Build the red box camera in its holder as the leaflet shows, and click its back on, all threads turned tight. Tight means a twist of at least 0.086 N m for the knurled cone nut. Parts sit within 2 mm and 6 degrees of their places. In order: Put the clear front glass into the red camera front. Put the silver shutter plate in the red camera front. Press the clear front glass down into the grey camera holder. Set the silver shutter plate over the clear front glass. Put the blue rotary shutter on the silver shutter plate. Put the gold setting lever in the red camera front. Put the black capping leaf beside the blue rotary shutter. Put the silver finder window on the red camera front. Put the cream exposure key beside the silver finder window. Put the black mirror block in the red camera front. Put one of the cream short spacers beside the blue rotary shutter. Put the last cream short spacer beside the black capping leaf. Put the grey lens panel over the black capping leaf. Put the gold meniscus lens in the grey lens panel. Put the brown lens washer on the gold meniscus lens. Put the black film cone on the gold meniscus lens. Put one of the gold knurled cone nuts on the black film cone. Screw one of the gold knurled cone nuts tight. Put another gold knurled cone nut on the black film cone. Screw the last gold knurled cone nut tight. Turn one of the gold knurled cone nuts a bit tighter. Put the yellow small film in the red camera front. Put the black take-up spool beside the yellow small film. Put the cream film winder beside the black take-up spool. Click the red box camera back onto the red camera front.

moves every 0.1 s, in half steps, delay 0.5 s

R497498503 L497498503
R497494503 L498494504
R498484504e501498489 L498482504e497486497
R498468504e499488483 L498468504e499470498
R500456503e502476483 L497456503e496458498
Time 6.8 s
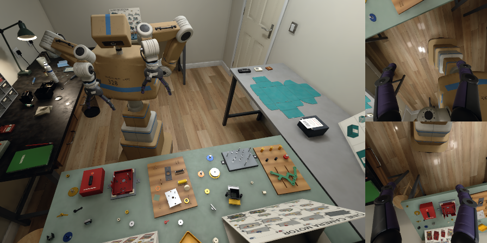C546 R381659438500600500599500489126t500426646i500574647e337582473 L462635441500600500401500511126t500575646i500426647e497571484

R498448501e505470491 L497448503e492454499
R498446504e506468492 L498444504e490452500
R497448503e506466495 L500446503e493454501
R498454504e505464496 L498452501e494456499
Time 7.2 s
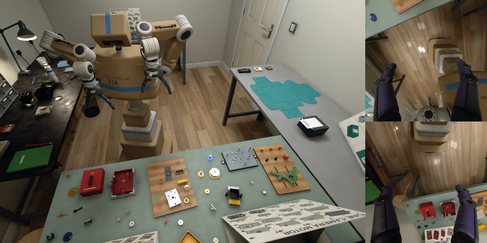C546 R381656438500600500599500489126t500426646i500574647e337582472 L462633441500600500401500511126t500575646i500426647e497570484

R498456504e503464497 L497456503e496458495
R497458503e503462497 L497458503e499458496
R497454503e503458500 L497454503e497456497
R498454504e503458500 L498454504e497458497
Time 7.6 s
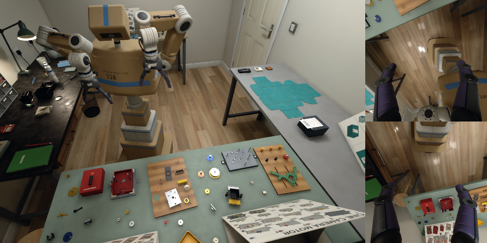C546 R381646438500600500599500489126t500426646i500574647e337575470 L462622441500600500401500511126t500575646i500426647e496560485

R500454503e504458502 L498452504e496456498
R498458501e504460499 L498456501e497458497
R497460503e500460497 L498460501e501460494
R497468503e498466494 L497468503e508464491
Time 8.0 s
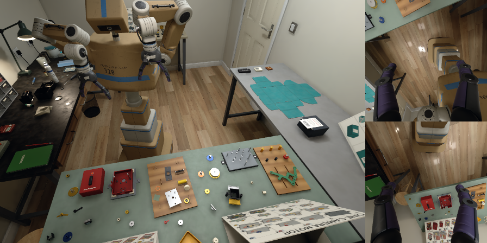C546 R381637438500600500599500489126t500426646i500574647e337567470 L462613441500600500401500511126t500575646i500426647e495551485

R498482504e498480494 L497482503e505480491
hold
hold
R497496503
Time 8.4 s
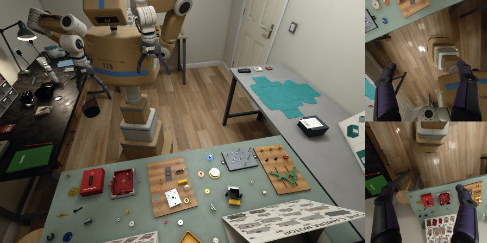C546 R381627438500600500599500489126t500426646i500574647e338558470 L463604441500600500401500511126t500575646i500426647e495541486

hold
hold
B502501501
B506505505
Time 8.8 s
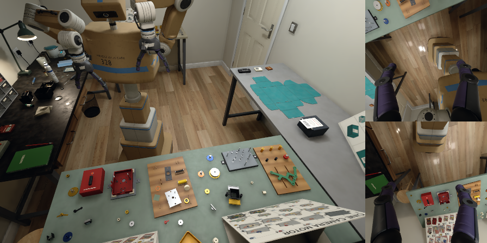C546 R382625438500600500599500489126t500426646i500574647e337553469 L463601441500600500401500511126t500575646i500426647e496536484

B511510511
B516516517
B522521522
B527525526
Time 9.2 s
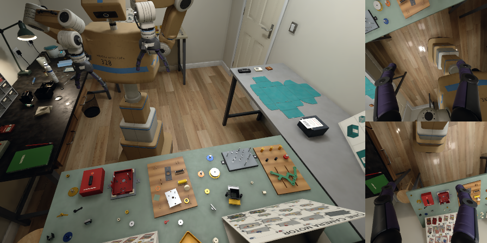C546 R381625438500600500599500489126t500426646i500574647e337553469 L463601441500600500401500511126t500575646i500426647e496537485

B531530531
B534533535
B539537539
B542540542
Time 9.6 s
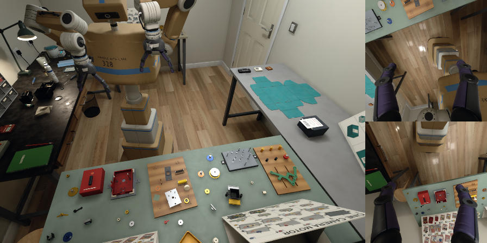C546 R388625432500600500600500493126t500426646i500574647e342553462 L469601437500600500400500507126t500575646i500426647e501537482

B543542543
B545544545
B545544545
B544543544
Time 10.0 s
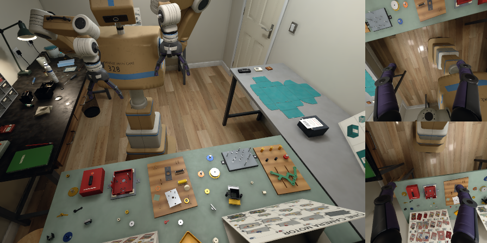C546 R409624416500600500600500503126t500426646i500574647e359553444 L489601430500600500400500498126t500575646i500426647e515537478

B544543544
B542541542
B540539540
B537536537
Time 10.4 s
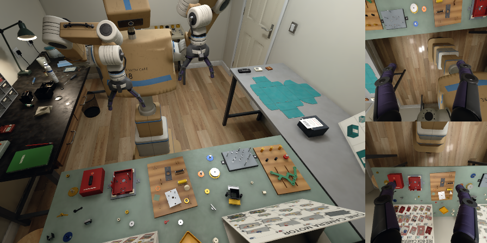C546 R439625398500600500599500515126t500426646i500574647e385553420 L517601421500600500401500485126t500575646i500426647e535537473

B533532533
B530528529
B525523525
B519518519
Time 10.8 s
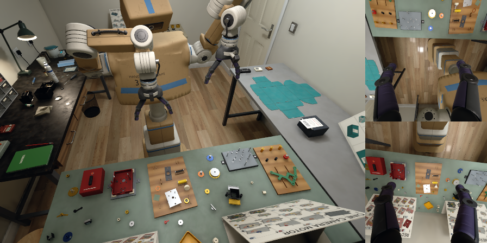C546 R471624385500600500596500528126t500426646i500574647e414553399 L545601418500600500404500473126t500575646i500426647e557537471

B514513514
B509508508
hold
hold
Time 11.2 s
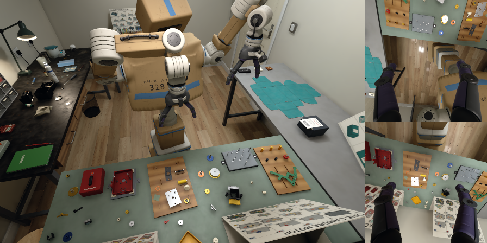C546 R495624377499600500593500537126t500426646i500574647e439553385 L566601417500600500407500464126t500575646i500426647e574536472

hold
hold
hold
R491516492500504500500t500508500i500492500e491506489
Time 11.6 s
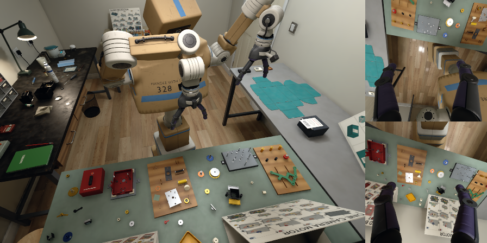C546 R505624375500600500592500540126t500426646i500574647e450553380 L574601417500600500408500461126t500575646i500426647e581536472

R478536482500508500500t500512500i500488500e478508477
R463558468500514500500t500511500i500489500e468512467
R456576459499516498500t500508499i500490499e464518462
R452586454499518498500t500506500i500489500e465534454
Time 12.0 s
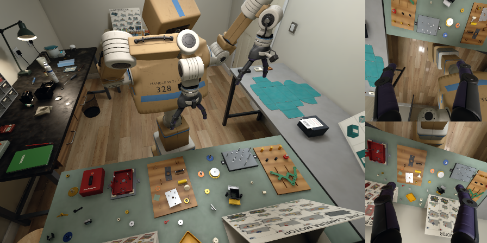C546 R504624375500600500592500540126t500426646i500574647e450553380 L573601417500600500408500461126t500575646i500426647e581536472

R451590453500520500500t500505500i500489500e468548449
R452592451500522500500t500506500i500488500e469554450
R452592451499522498500t500507500i500489500e468560451
R449592451499520498500t500508500i500489500e466568453
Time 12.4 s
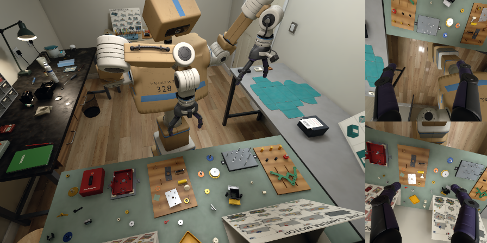C546 R499634370499600500594501533107t500438646i500562647e446554376 L573601417500600500408500461126t500575646i500426647e581536472

R451592453499520498500t500508500i500488500e470568460
R449594451499522498500t500508500i500488500e470564467
R449592451499522498500t500508500i500488500
R451592453500520500500t500508500i500488500
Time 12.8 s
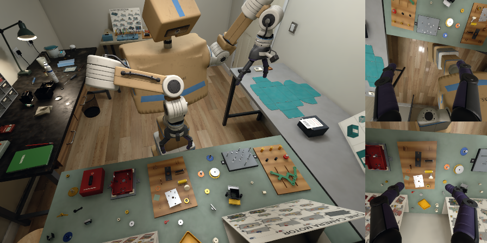C546 R490654359499600500598501518086t500445646i500548647e440563366 L573601417500600500408500461126t500575646i500426647e581537472

R451590453498520501500t500510500i500488500 L497498503
R453588453497520500500t500512500i500488500
R456582456497518500500t500512500i500494500
R468562467499514498500t500512500i500495500
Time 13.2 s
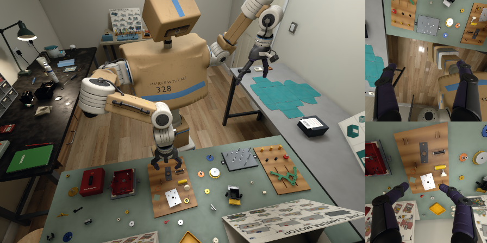C546 R480674349500600501600500503063t500455646i500534647e433577357 L573601417500600500408500461126t500575646i500426647e581537472

R478540479499510498500t500513500
R487520490t500508498i500486496
Rt500504500i500499500
Rt500502500
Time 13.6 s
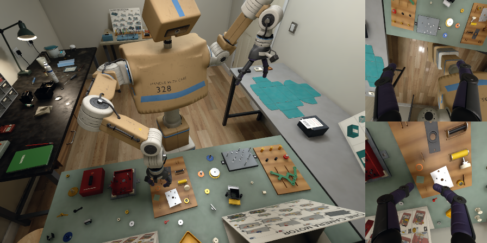C546 R470694338499600501599501488036t500468646i500521647e428591353 L573601417500600500408500461126t500575646i500426647e581537472

hold
Rt500501500
Ri500501500
R500494503
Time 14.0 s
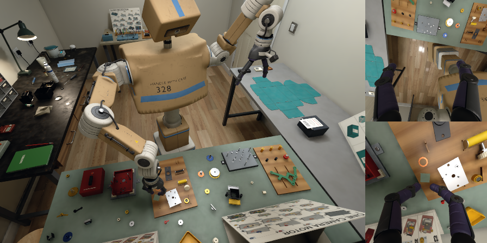C546 R466702334500600501598500482015t500481645i500513645e426599352 L573601417500600500408500461126t500575646i500426647e581537472

hold
hold
hold
R497516503
R495534504500502500500
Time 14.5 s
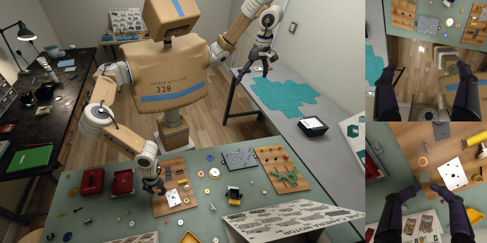C546 R466702334500600500598500482018t500483646i500517647e426599352 L573601417500600500408500461126t500575646i500426647e581537472

R495542504
R497540503
R498534501e504538505
R498524501
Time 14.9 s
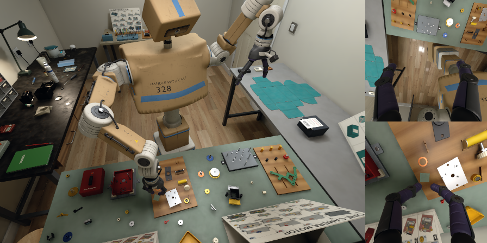C546 R466702334500600500598500482018t500483646i500517647e426598352 L573601417500600500408500461126t500575646i500426647e581537472

R497512503
hold
hold
hold
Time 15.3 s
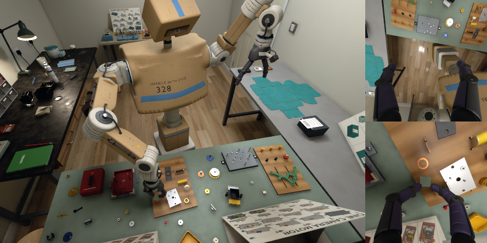C546 R465710334500600501598500481018t500483646i500517647e427605353 L573601417500600500408500461126t500575646i500426647e581537472

hold
hold
Rt500503500i500496500
Rt500505500i500495500
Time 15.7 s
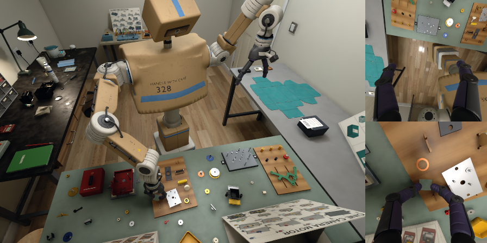C546 R465714334500600501598500481018t500483646i500517647e427608353 L573601417500600500408500461126t500575646i500426647e581537472

Ri500495500
Rt500505500i500495500
Rt500501499i500498499
Rt500504498i500493497
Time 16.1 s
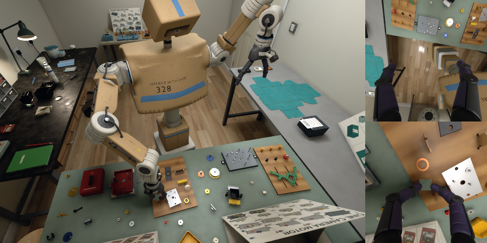C546 R465714334500600500598500481018t500483646i500517647e427608353 L573601417500600500408500461126t500575646i500426647e581537472

Rt500507497i500489495
hold
hold
hold
hold
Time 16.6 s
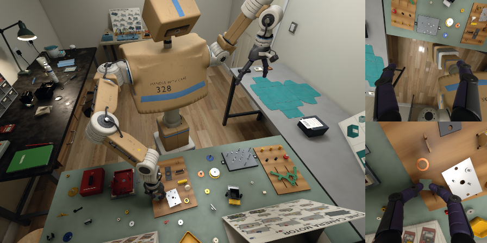C546 R465713334500600500598500481011t500486646i500514647e427608353 L573601417500600500408500461126t500575646i500426647e581537472

R498500501
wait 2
R497494503
R497486503
R498474501
R498464501
R498462501
R498466501
R500480503
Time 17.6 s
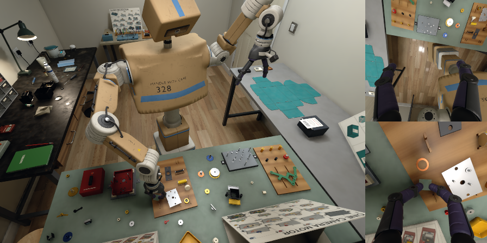C546 R465713334500600500598500481011t500486646i500513647e427608353 L573601417500600500408500461126t500575646i500426647e581537472

hold
hold
hold
R486476509500510500500
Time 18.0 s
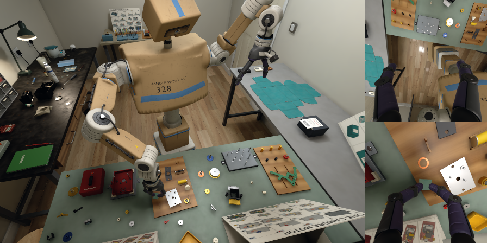C546 R465707334500600500598500481011t500486646i500513647e425604353 L573601417500600500408500461126t500575646i500426647e581537472

R470456517500522500500
R439450530500542500500
R413456543500560503500
R393472552500576503500e392486511
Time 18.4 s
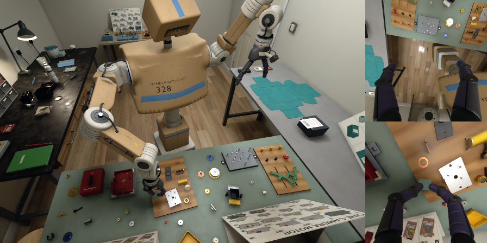C546 R465705334500600500598500481011t500486646i500513647e425603352 L573601417500600500408500461126t500575646i500426647e581537472

R385488556500582503500e390498521
R382498558501584502500e386506532
R385502556501582502500e388508540
R399512550500574503500
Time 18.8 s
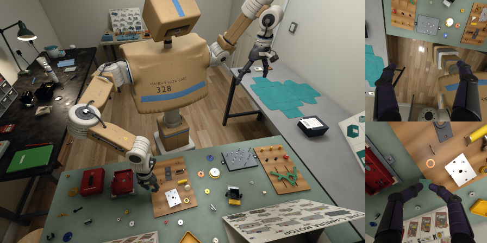C546 R456697339500600500592500460011t500486646i500513647e416599352 L573601417500600500408500461126t500575646i500426647e581537472

R418524542500560503500
R455534524500534503500
R485540510
R498526504
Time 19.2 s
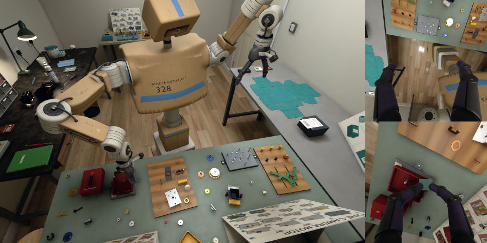C546 R433695350499600500554500416011t500486646i500513647e391598357 L573601417500600500408500461126t500575646i500426647e581537472

R501506502500500500500
hold
hold
hold
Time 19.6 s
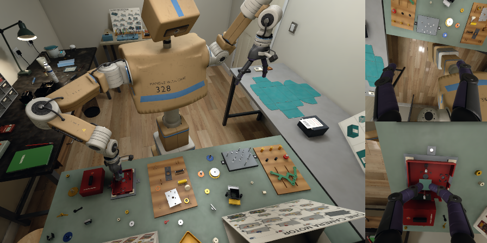C546 R418701357497600500521501402011t500486646i500513647e376601364 L573601417500600500408500461126t500575646i500426647e581537472

hold
R504496502
hold
hold
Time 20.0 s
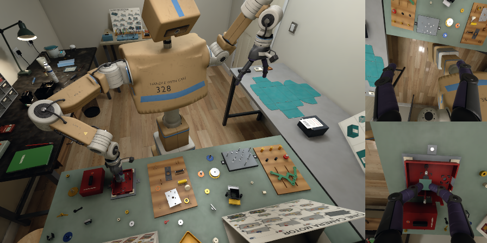C546 R418704357497600500520501402011t500486646i500513647e377603364 L573601417500600500408500461126t500575646i500426647e581537472

hold
R500510503
R500522503
R501526502
R503524500499500498500
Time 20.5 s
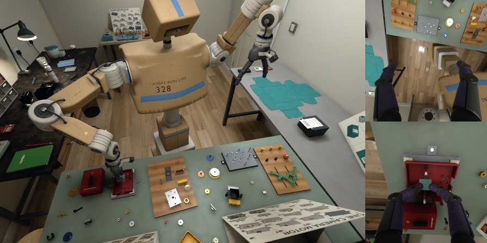C546 R419704357497600500520501402011t500486646i500513647e377603364 L573601417500600500408500461126t500575646i500426647e581537472

R500524500499502498500
R500520503
R501514502
R500508503
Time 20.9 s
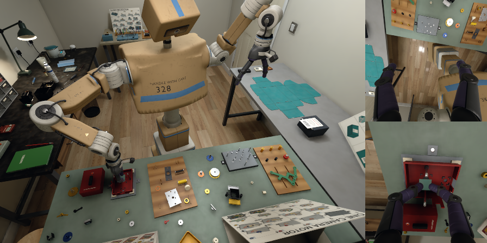C546 R419706357497600500520501402011t500486646i500513647e378605363 L573601417500600500408500461126t500575646i500426647e581537472

Re495510504
R500502503
hold
hold
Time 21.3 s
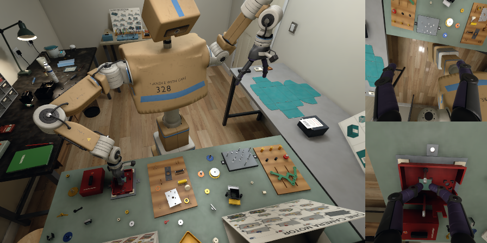C546 R419712356498600500519501402011t500486646i500513647e379608363 L573601417500600500408500461126t500575646i500426647e581537472

Rt500506497i500491496
Rt500503498i500496498
Rt500499500i500501500
Rt500497500i500503500
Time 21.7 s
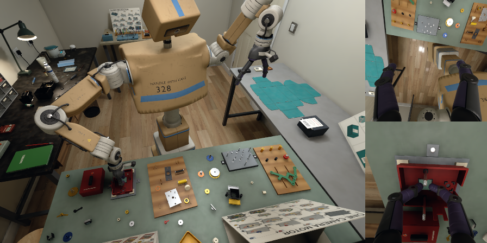C546 R419713357498600500520500402011t500486646i500513647e379609363 L573601417500600500408500461126t500575646i500426647e581536472

Ri500504500
Ri500504501
Rt500497501
Rt500496501i500501500
Rt500496502i500499500
Ri500499500
Rt500496502
R500492503
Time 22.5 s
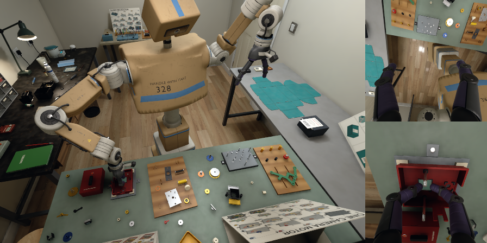C546 R419713356498600500520500402015t500485645i500516646e379610363 L573601417500600500408500461126t500575646i500426647e581537472

R500478503t500495502
R501452502t500498501
R501426502t500502499
R500418503
R500428503
R500452503
hold
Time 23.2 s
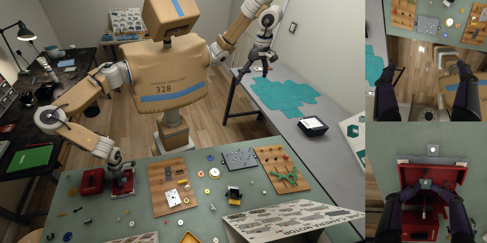C546 R419711356498600500520501402019t500481647i500516647e378609364 L573601417500600500408500461126t500575646i500426647e581537472

hold
hold
R500496503
R504496502500498500500t500495500i500506500
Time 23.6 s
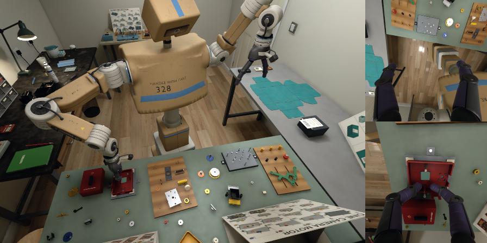C546 R419697357498600499520500402018t500482646i500516647e374602366 L573601417500600500408500461126t500575646i500426647e581536472

R522496495499484498500t500483500i500518500
R544498487497466500500t500480500i500521500e544494472
R573500479497444500500e571492460
R594500472494428499500e588494456
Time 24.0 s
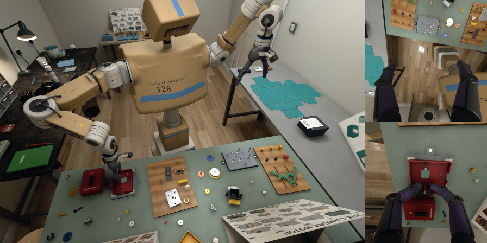C546 R419694356498600500520500402017t500482646i500516647e374601366 L573601417500600500408500461126t500575646i500426647e581537472

R601498469494422499500
R607498466493418501500
R608498468493416501500
R605500468491416502500
